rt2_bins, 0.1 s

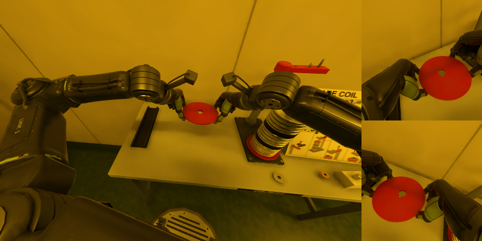R 465 0 194, -8 37 -93, 98 20 0, 27, tips 13 18 124, 15 76 125, 7 44 71, -10 41 63, -21 39 57. L 440 117 196, 7 -35 -93, -98 -20 0, 21, tips 13 -22 125, 15 -72 125, 6 -43 72, -10 -41 64, -21 -39 58. Base. Head 17 45. Camera 100 25 512, 67 21 -71, 30 -95 0

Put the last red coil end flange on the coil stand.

0 131 112 135 128 128 129 184 128 128 128 128 128 128 128 128 128 128 128 128 128 128 128 130 112 135 128 128 130 202 128 128 128 128 128 128 128 128 128 128 128 128 128 128 128 128 128 128 128 128
